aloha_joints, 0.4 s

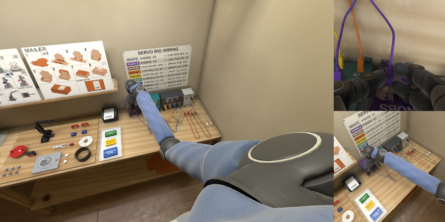R joints 35 4 5 68 -18 -93 -63, 981 -315 106, 16 -4 -99, 26 97 0, 7, tips 0 -15 175, 15 15 178, -15 14 177. Torso joints 926. Base. Head -34 45. Camera 126 -50 944, 59 -39 -71, -55 -83 0
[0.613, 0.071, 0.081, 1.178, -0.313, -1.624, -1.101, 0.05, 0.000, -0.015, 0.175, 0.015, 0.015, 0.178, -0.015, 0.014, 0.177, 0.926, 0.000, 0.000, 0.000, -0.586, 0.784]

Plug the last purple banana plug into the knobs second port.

[0.614, 0.075, 0.073, 1.177, -0.307, -1.617, -1.093, 0.00, 0.000, -0.007, 0.172, 0.015, 0.007, 0.175, -0.015, 0.009, 0.175, 0.926, 0.000, 0.000, 0.000, -0.584, 0.784]
